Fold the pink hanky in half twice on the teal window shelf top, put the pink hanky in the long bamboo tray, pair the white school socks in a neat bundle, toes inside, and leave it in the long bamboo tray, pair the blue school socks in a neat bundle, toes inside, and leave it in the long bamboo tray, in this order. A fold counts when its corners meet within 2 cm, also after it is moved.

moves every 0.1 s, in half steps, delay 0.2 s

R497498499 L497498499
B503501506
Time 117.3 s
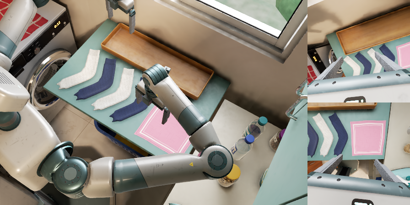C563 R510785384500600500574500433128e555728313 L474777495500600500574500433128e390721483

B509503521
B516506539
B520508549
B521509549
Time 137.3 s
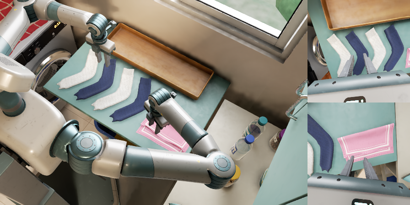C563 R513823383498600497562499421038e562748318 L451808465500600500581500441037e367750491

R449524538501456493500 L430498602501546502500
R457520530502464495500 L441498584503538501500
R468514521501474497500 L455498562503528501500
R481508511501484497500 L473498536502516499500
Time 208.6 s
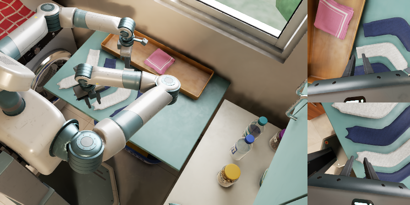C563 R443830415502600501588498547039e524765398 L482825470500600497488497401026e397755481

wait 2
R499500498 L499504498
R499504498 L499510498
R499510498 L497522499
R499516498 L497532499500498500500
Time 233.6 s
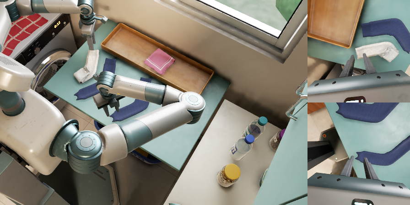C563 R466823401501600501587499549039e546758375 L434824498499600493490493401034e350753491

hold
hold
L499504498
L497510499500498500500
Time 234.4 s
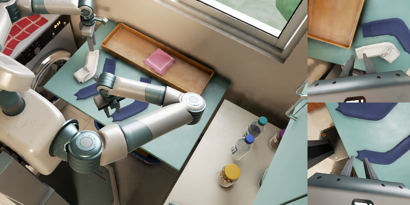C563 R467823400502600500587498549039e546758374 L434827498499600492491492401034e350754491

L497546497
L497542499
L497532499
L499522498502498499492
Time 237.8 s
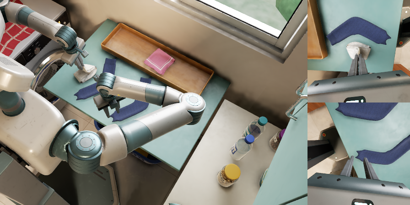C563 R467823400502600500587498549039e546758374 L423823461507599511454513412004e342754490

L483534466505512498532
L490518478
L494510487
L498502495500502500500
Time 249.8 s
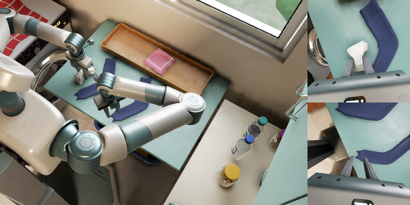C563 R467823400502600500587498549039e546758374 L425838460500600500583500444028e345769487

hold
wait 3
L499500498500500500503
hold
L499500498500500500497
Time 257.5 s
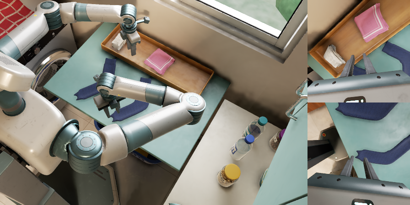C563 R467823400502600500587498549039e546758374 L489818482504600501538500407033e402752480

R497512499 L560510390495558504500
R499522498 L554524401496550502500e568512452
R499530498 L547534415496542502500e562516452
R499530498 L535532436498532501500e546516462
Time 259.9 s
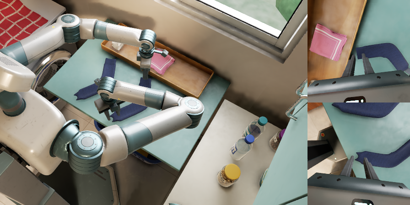C563 R467832400502600500587498549039e545765373 L505828456500600497491497400026e420757467

R497532499 L496540500
R497526499 L497532499
R498520501500500500491 L497522499502500499493
R503512503 L498512495
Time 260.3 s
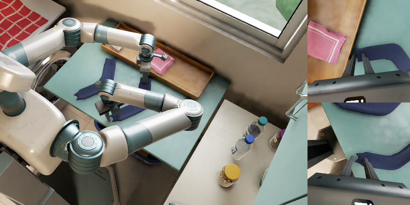C563 R467837400502600500587498550039e544768371 L504836456500600497491497400026e420761466

R508510503500500500490 L496506491500500500488
R512510508 L496506491
R514510507498500501490 L497506488498500501494
R518510510500500500490 L496504486496500500500
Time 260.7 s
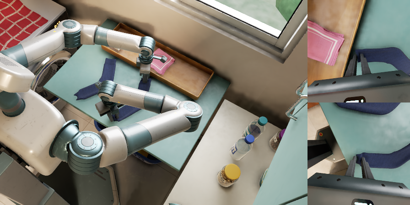C563 R467837400502600501587497550020e545767370 L504837455500600497491497400014e420762465

R515512509500500500495 L496506486496500500495
hold
R508512503
hold
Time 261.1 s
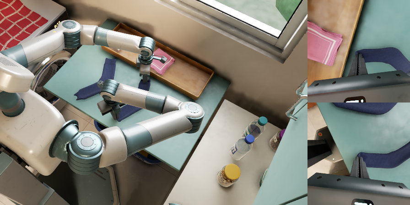C563 R469837402502600501587498550003e546766369 L504837454500600496491496401002e420762465

hold
hold
hold
hold
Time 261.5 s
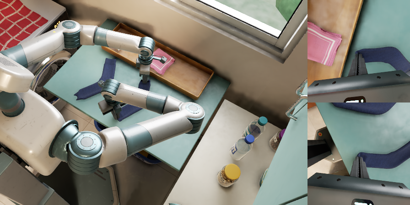C563 R470837402502600501587498550003e546766369 L504837454500600495491495401002e420763465

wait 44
R502500499 L498494496
R502486499 L497480497
R498458501 L496452500
R492428501 L490424502
R481406506 L481404506e489446525
R472400510 L472400510
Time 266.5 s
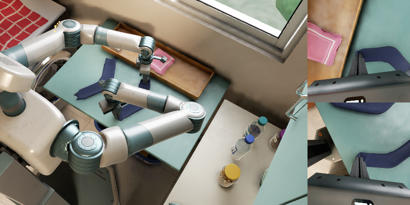C563 R471836402502600501587498550003e547765369 L504835453500600495491495401002e420762466

R469414514 L471414513
R473434514 L474434511
R482460508 L482460508
L490478502
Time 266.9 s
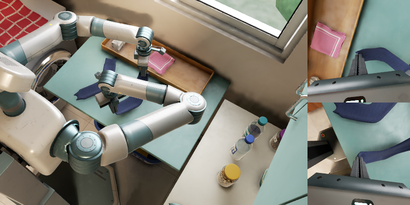C563 R468821404502600502587497550003e546756376 L501821455500600495491495401002e417753471

hold
hold
hold
hold
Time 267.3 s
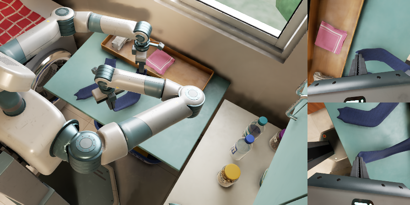C563 R466816405502600501587498550003e544753379 L499816456500600495491495401002e415751472

hold
hold
R497500499
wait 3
R484500509 L484500507
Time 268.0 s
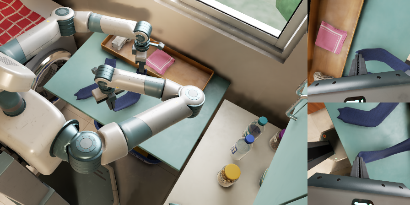C563 R466816405502600501587498550003e544753379 L499816456500600495491495401002e415751472

R467500519 L467500519
R438500539 L437500540502498499500
R413500555 L411500555
R393502568500498500500 L389500570e394504557
R382504573 L379502577501498502500e387498555
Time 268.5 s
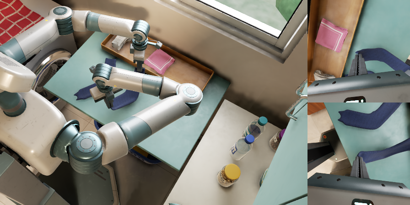C563 R461817408502600501587498550003e538754388 L494816460500600496491496400002e408752477

R382510573 L378508575501498502500
R388518568 L384518570
R401534558 L397534559
R414548548 L413548550
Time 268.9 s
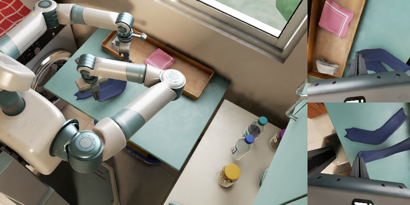C563 R445817419502600501586498550003e525755400 L478816470500600496492496400002e394751484

R431560537501498502500 L432558539
R448564530 L446562531503500501500
R462562522 L458562523
R472556515 L468556517
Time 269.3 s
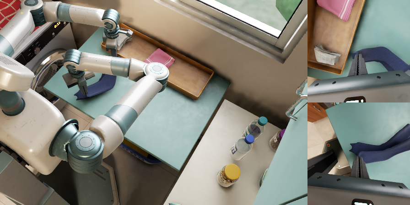C563 R429825428502600500586498551003e509762410 L462824480500600496492496400002e377756488

R480542509 L478544510
R487530506500500500531 L485530507500500500524
R493516503
hold
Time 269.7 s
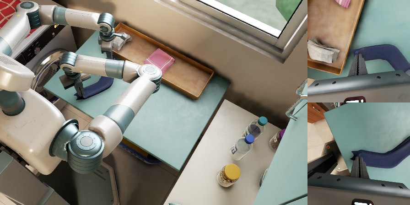C563 R425834431502600500586498551003e505766411 L457833483500600497492497400002e372761488

hold
hold
hold
hold
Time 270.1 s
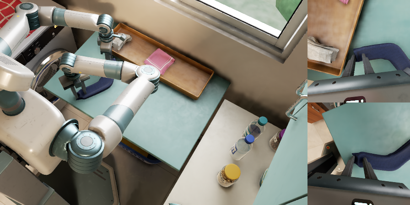C563 R424836432502600500586498551034e504767411 L457834483500600497492497400026e372761488

hold
R504498494 L503498497
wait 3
R501498497
hold
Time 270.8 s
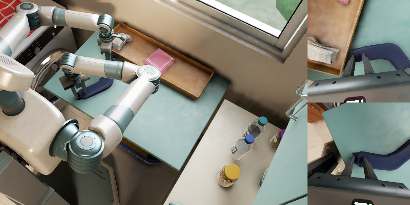C563 R424836431502600500586498551034e505767411 L457834483500600497492497400026e372761488

hold
R498492495502500499505 L498484496
R495486494503500497515 L497468499
R489476490504500494500 L491442509e493466510
R486470489506500493500 L481426522500500500504e484452514
R486472489506500493500 L469420549e472450515
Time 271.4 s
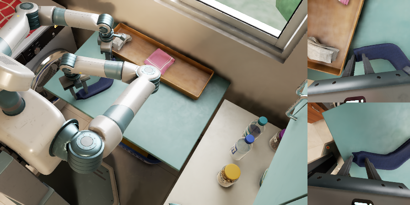C563 R424835431503600501586497551049e504766412 L457832483500600497492497400026e372759488

R490478492 L461426575500500500504
L457438594
R498494496499500498503 L455450599
L462460587
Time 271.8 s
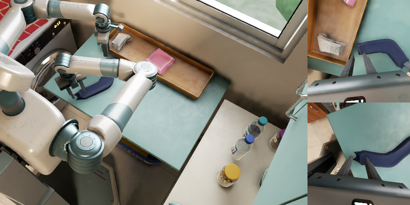C563 R422831429506600503586493551049e501764414 L452820491500600497492497400034e366752491

L470472566
L483482536
L492490517
hold
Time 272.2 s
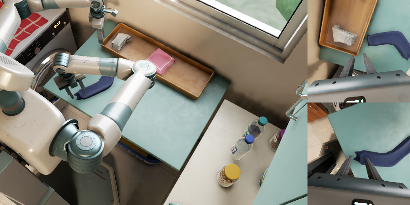C563 R422830430507600503586493551052e501763415 L446815505500600496492496400034e362748492

hold
hold
hold
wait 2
R501516497
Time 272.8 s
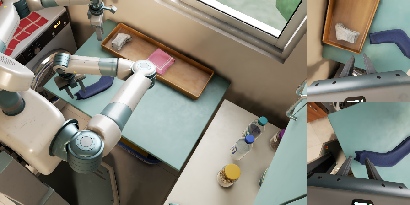C563 R422830429507600503586493551052e501763415 L446814507500600497492497400034e362748492

R501532497
R501548497
R504550498502500499488
R510538502
R516520506503500501489
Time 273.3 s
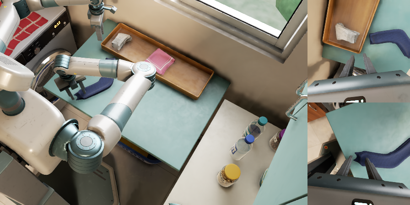C563 R422835429507600503586493551046e500767414 L446814506500600497492497400034e362748492

R522516510502500499500e518510487
R527516512501500497488e518510487
R530516513504500494500
R526514510503500492492
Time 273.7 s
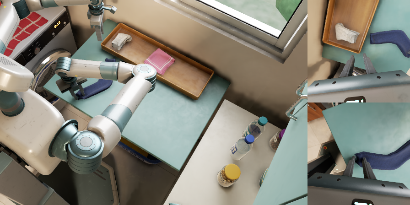C563 R424837431507600504586492551018e502767412 L445814506500600497492497400034e362748492

R521514508504502494492
R512516503503502497495
R509516500501500497500
hold
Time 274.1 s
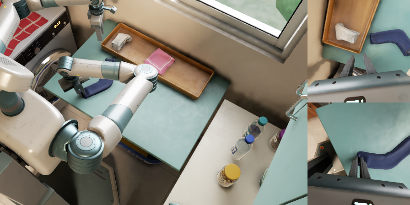C563 R426837432510599505585489551008e503766413 L446814506500600497492497400034e362748492

hold
hold
hold
R511504500497502503500
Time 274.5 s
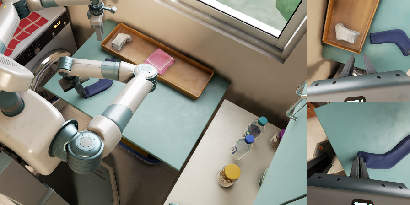C563 R427837433510599506585488551003e503766413 L446814506500600497492497400034e362748492

R515490504496502506500
R526466514492500510500
R538442527490500516500
R552432538488500521500
R563442548487500524500
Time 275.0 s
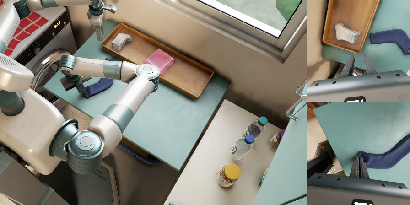C563 R428836433508600504586491551003e505765412 L446814507500600497492497400034e362748492

R574468557487500524500
R577496560487500524500
R571520556488500523500
R561536547489500520500 L499498498
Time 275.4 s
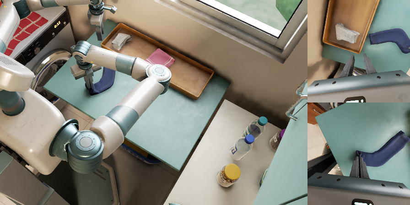C563 R437827441497600496586505551003e516760407 L446814506500600497492497400034e362748492

R546538534493502514500
R531530521495502509533
R518518510
R508508503
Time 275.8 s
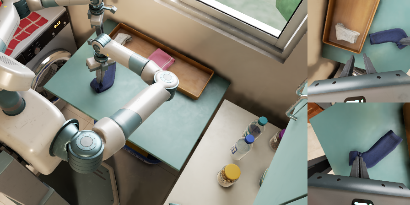C563 R448832450485598489585519550003e522763400 L446814507500600497492497400034e362748492

hold
R502500499
R505500502
R511498504
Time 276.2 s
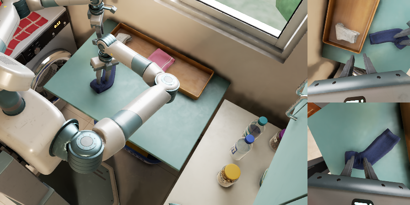C563 R450834451483598489585520549036e523764400 L446814507500600497492497400034e362748492

R519494509
R528488514
R532478516
R529470515
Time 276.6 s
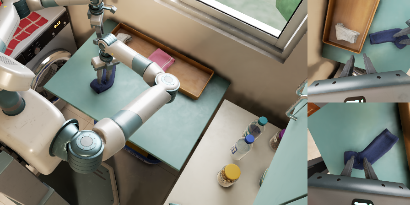C563 R452833452483598489585520549036e523763399 L446814507500600497492497400034e362748492

R522468510
R514470507
R508478503
hold
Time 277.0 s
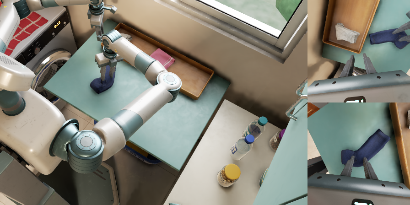C563 R456830454483598489585520549036e525760399 L446814507500600497492497400034e362748492

hold
hold
hold
R507488490
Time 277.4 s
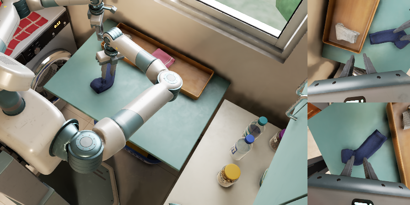C563 R457828455483598489585520549036e525759399 L446814507500600497492497400034e362748492

R514476483502502499503 L500498496
R527458468503504497500 L503498492
R540446451504506494512 L507500486
R556442433503508492500 L514504472
R568446421505510491516 L522506457498500501500
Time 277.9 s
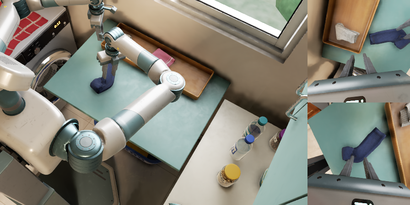C563 R460823451485598490586518548051e529757396 L446814506500600497492497400034e362748492

R578456410504512489500 L530510440496500500500
R585466402506514489511 L536514429494500501500
R588472399505514487500 L537518426e534514493
R588476399503514488500 L534520430496500500500
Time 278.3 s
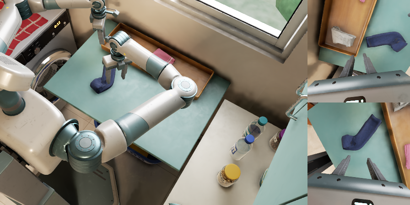C563 R471815438490599494589512543078e541751385 L450816498500600495492495400034e365750491

R588476399504514489500 L528524441
R586476400504512489500 L524528450
R584476403504512489500 L518532461
R576478411502510490503 L516530467
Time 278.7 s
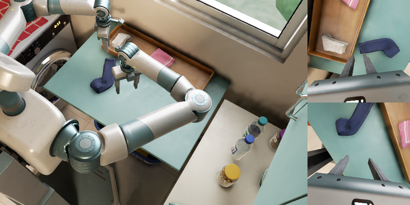C563 R484812425495600497593506537078e549749372 L455819490500600493492493401034e369752490

R560482429501508493500 L511524475
R542486448502506495500 L508518483
R525490469
L500504496
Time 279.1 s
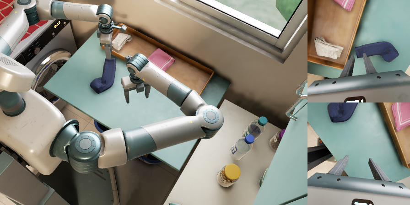C563 R496809412499600500595501532081e557746355 L457824485500600493492493401034e372755489

hold
hold
hold
hold
hold
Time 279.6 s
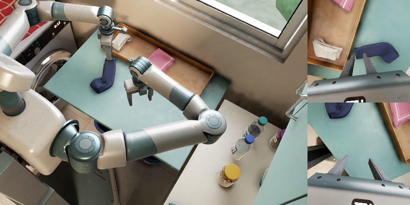C563 R498808409500600500595500531081e558745350 L458825484500600493492493401034e373756489

hold
hold
R494498501 L496498502
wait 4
L497504499
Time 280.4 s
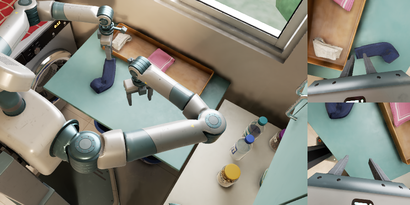C563 R498808409500600500595500531081e558745350 L458825484500600493492493401034e372756489

L497510499
L496522500500498500500
L496532502
L495542502
L495548502
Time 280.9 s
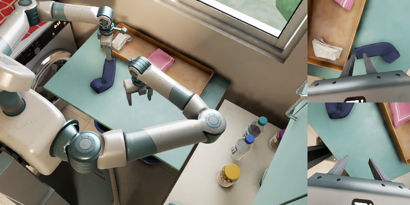C563 R498808409500600500595500531081e558745350 L457827484500600493492493401034e372757489

L496546502
L497542499
L497532499500500500500
L497522497500500500491
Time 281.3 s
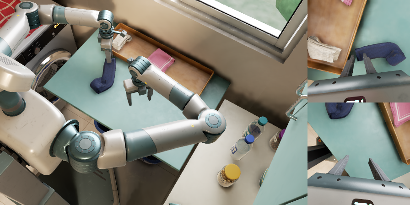C563 R498808409500600500595500531081e558745350 L457834485500600493493493400034e372761488

L498512495
L497508488498500501484
R498500501 L497508484496500500500
L496508482494500501491
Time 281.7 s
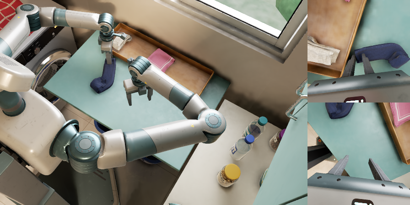C563 R498808409500600500595500531081e558745350 L457837485500600493493493401025e372763487

L495508480492500501500
L496508482492500501495
L495508485494500501495
hold
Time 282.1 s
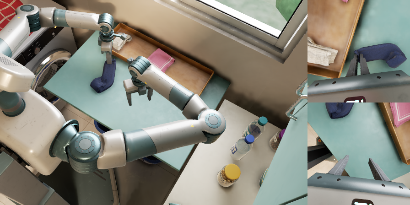C563 R498808409500600500595500531081e558745350 L457837482500599489493489401004e372763487

hold
hold
L498510495498500501490
hold
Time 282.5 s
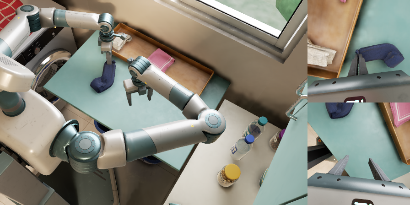C563 R498808409500600500595500531081e558745350 L457837482500599488493488401004e372764487

hold
hold
hold
L496496491502500499500
L493480485504502500500e500484504
